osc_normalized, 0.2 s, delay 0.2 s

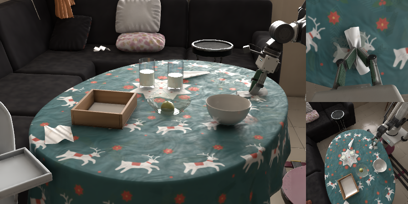R 421 51 734, 32 5 -94, 17 -99 0, 3. Camera 655 1503 1268, 10 -92 -38, -99 -11 1

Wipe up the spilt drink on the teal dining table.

[-0.006, 0.113, 0.000, 0.000, 0.000, 0.000, 1.00]
